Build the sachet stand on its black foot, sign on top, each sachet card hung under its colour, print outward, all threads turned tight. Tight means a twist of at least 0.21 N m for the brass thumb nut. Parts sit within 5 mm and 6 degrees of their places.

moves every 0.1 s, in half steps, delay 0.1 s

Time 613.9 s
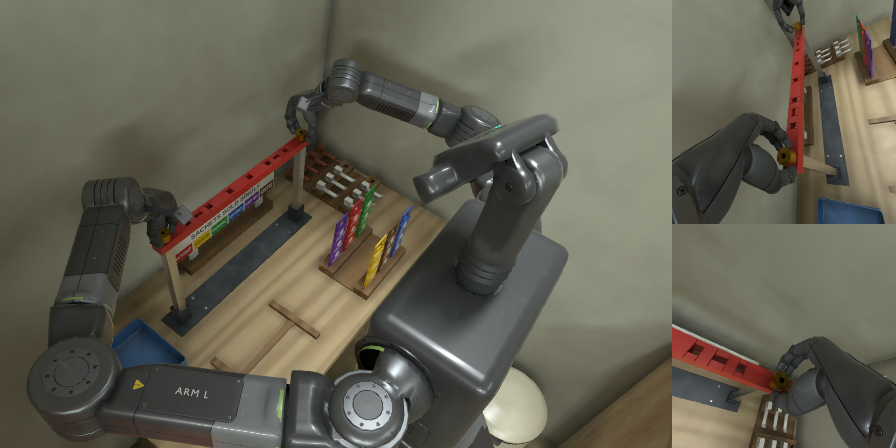C548 R503704505502600500420501560029t515525624i524569625m507569625r490541558l478541553e599673479 L439704418499600499500499400028t514475624i524433625m506430626r490457556l478458551e443652316

R501498498500414503500r500500503 L501500498500414500500e499490512
R501496498499414502500r500500502l501499504 L500498500500412500500
R500496497500410500500i500501500r500500502l500500502 L501498498500406500500i500499500r500500501l500500501
R498496496500400500500l500500502 L500498497502396501500e508488565
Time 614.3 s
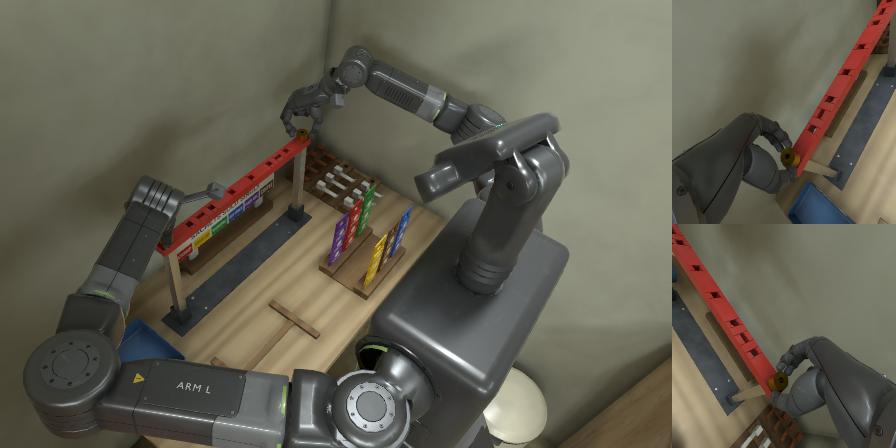C548 R503704505501600500400501497030t515524624i524569625m507570625r490540563l479539558e596673480 L440704418500600499564499423028t514475624i524434625m506431626r490457556l478458551e443650320

R498498496500394500500r500500502 L501498498502392501500
R500498497499394502500r500500502 L498498499502392501500t501501500i500499500r500501502l501501502e520490592
R500498497499394502500 L500498497500392500500i500499500l501502502
R501496496500394500500 L501496496499392502500i500498500l501502503
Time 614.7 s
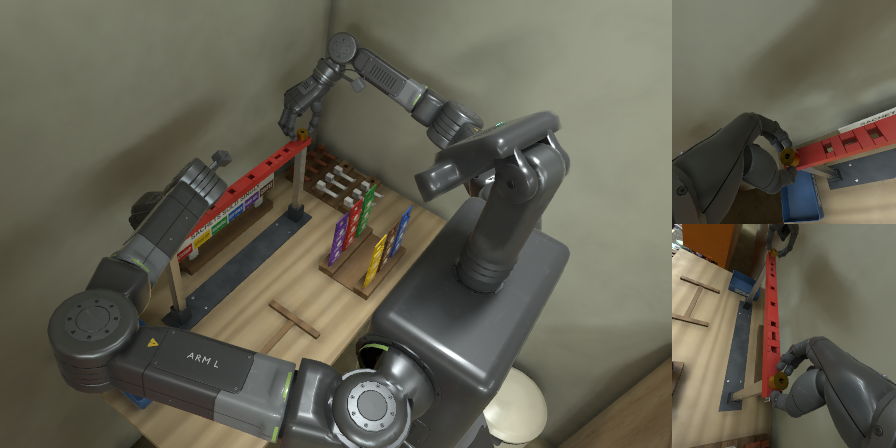C548 R503704505500600500422500437031t515524624i524570625m507570625r490540565l479539559e577671479 L440704418500600500597500477029t514475624i524433625m506431626r490458558l478459553e447648336

R501494493502424501500 L502498497498392499500r500500502e538508595
R501494493503464500500 L502500497498394499500r500500502e546482594
L505498496498422499500l500500502e539472568
R504498498501498498500 L505494496499462502500r500500502
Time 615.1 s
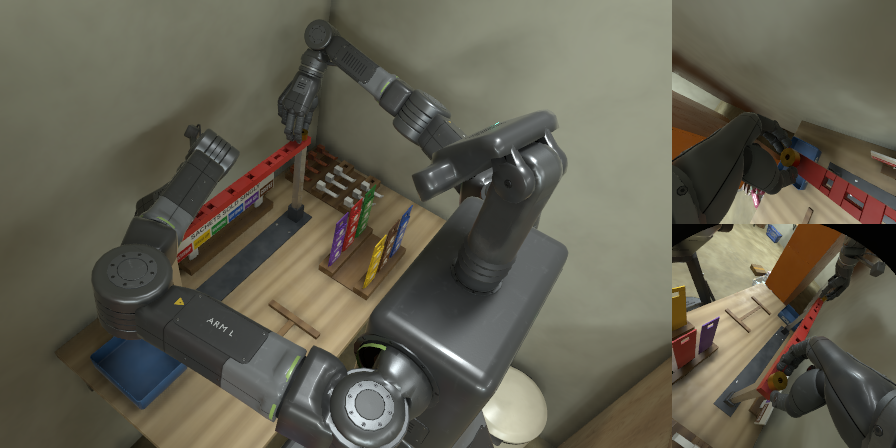C548 R503704505499600500456500410031t515524624i524570625m507570625r490540566l479539559e566666477 L439704418500600500588500548030t515476624i524431625m506431626r490458560l479460555e455646353

L502496497l500500502
Lr500500502l500500502
Lr500500502
hold
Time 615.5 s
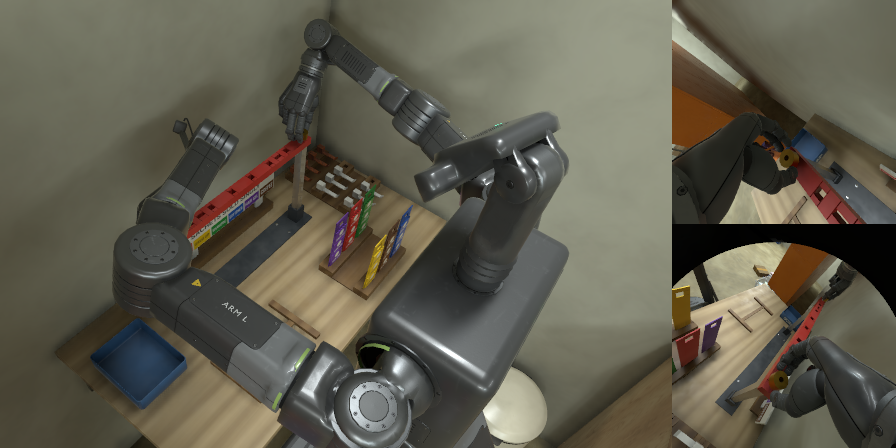C548 R503703505500600500456500410031t515524624i524570625m507570625r490540566l479539559e565666477 L440704418500600499583501556030t515476624i524431625m506431626r490458563l478460558e456646354

Lr500500502
R503498500 Lr500501501l501501501
L501498498
R502498497 Lr500501501
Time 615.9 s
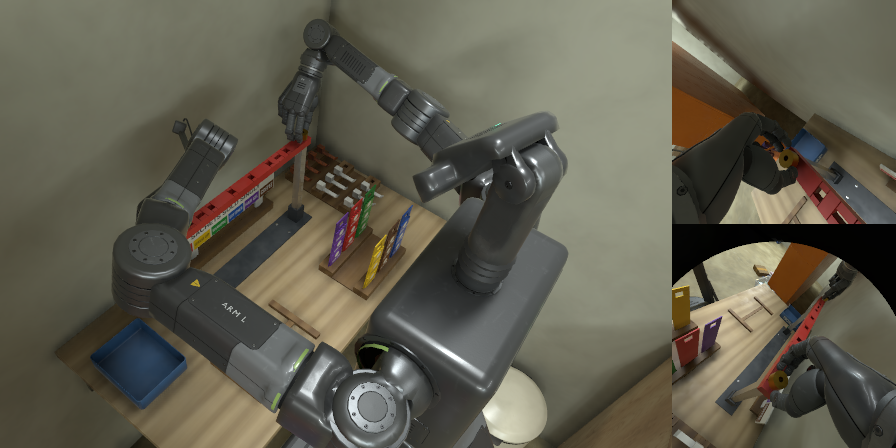C548 R503704505500600500456500410031t515524624i524570625m507570625r490540566l479539559e565666477 L440704418500600499583501556030t515476624i524431625m506431626r490459564l479461559e456646354

R501498496
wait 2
R501496496500502500500t500504500i500496500m500497500 Lt500497501i500503501m500505500r500500501
R501496496500504500500t500505500i500495500m500496500 L502498497503504500500t500496501m500506500
R504494495500514500500t500505500i500495500m500496500 L502498497503512500500t500496500i500504500
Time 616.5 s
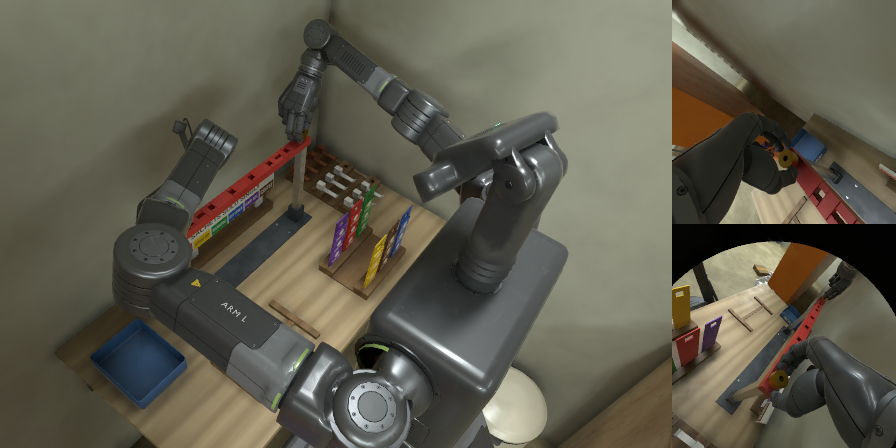C548 R503704505500600500455500410027t515526624i524568625m507568625r490540566l479539559e565666477 L440704418500600499583501555027t515475625i524432626m506433626r490460566l479461559e456646354

R504494495502528501500t500504500i500495500m500496500 L501496496503526500500i499502499m500501499
R502496497502562501500t501506498i499497499m500498499e579524518 L499496494500560500500t500491498i499504499m500504498r500500499l500500499
R501498498502594501500t502514496i499493498m499496498r500500497l500500497 L501498496500594500500t501484495i499506498m500508496r500500497l500500497
R502496497500614500500t503519494i498491497m499494497l501500497 L502498494500614500500t501480494i499508498m500510496l501500497e464482409
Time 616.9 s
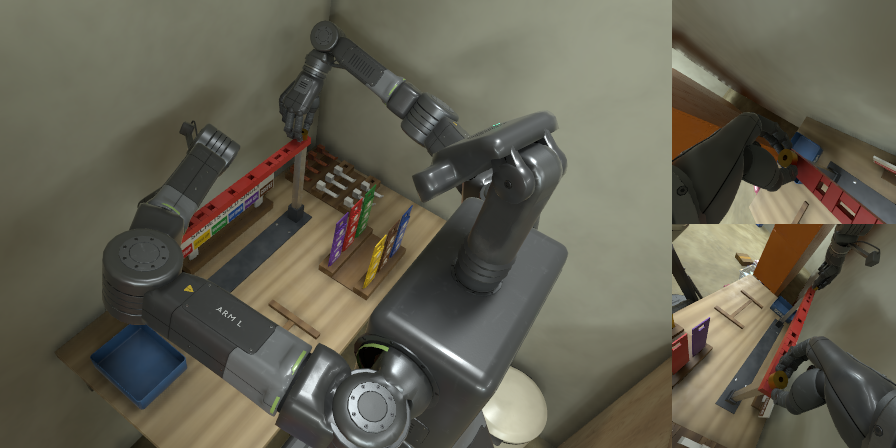C548 R503704506500600501431501428022t514529624i524566626m507564625r490540566l479539559e580671479 L440704418500600500596500528022t516472625i523436625m506435625r490460566l479461559e451644345

R501496496500616503500i498490497r500500497 L502498494500616500500t500482494r500500497
R499496494500612503500t504518495i498488497m500493498r500500497l501501498 L499496494502612501500t499482494i499508498m499511496r500500497l501499497
R499494494500606503500t504518494l501500498 L498496496503606500500e479508413
R500496497499602502500r500500497l500500498 L497498498501602498500r499500497
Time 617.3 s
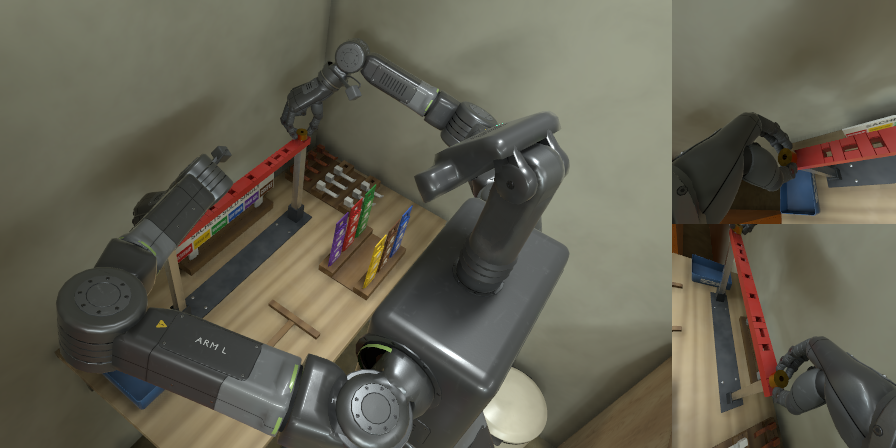C548 R504704505501600501400501498019t514531624i524566626m506563624r490540562l479540556e598672480 L440704418500600500588500453019t517470624i524437625m506435625r491460562l480461555e445643326

R500496497499598502500t504517494m500495498r500500497l500500498 L497498498501598498500r499500497l500500498e492500438
R501496498500592500500t503516495l500500498 L498498499503592500500
R501496498500588500500t503515496i498489497r500501497l500501498 L498496499503586500500t499483495r500499497l500500498
R501496498502584501500m500496499l500501498 L498496499503580500500
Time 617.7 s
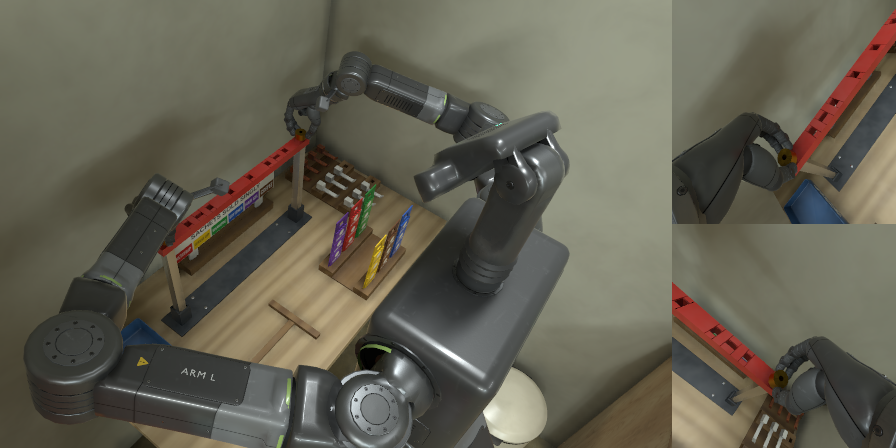C548 R504704505501600500420500560019t514531624i524566626m506563624r490540559l479540553e599672480 L440704418500600500539500408019t517470624i524437625m505435625r490460559l479460553e443645316

R500496497502580501500t503514496 L497496498500578500500
R500496497500580500500i499490497r500501499l500501499 L498496499500580500500t498485495i499506498m501509496r500499499l500499499
R500496497498580499500t503513496m500497498l500501499 L501496498502582501500t497490497i499503499m501507498e500568530
R502496497500586497500r499502499 L500498497502586501500r500499499
